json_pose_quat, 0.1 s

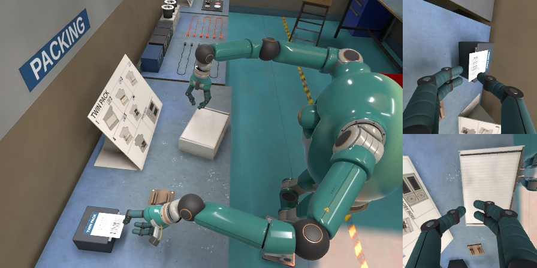R 611 18 182, 8 2 -100, -100 3 -8, 14, tips 0 -16 145, 12 15 147, -12 15 147. L 638 570 107, 76 15 -64, 63 12 77, 25, tips 0 22 145, 12 -21 146, -12 -20 146. Base. Camera 355 892 901, 18 -69 -70, -95 -30 5
{"right": {"position": [0.611, 0.018, 0.182], "rotation": [0.033, -0.695, 0.718, -0.021], "gripper": 0.014, "thumb": [0.000, -0.016, 0.145], "index": [0.012, 0.015, 0.147], "middle": [-0.012, 0.015, 0.147]}, "left": {"position": [0.638, 0.570, 0.107], "rotation": [0.271, 0.576, 0.698, 0.328], "gripper": 0.025, "thumb": [0.000, 0.022, 0.145], "index": [0.012, -0.021, 0.146], "middle": [-0.012, -0.020, 0.146]}, "base": [0.000, 0.000, 0.000]}

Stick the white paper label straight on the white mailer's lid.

{"right": {"position": [0.612, 0.018, 0.182]}, "left": {"position": [0.641, 0.570, 0.104], "gripper": 0.026, "middle": [-0.012, -0.021, 0.146]}}
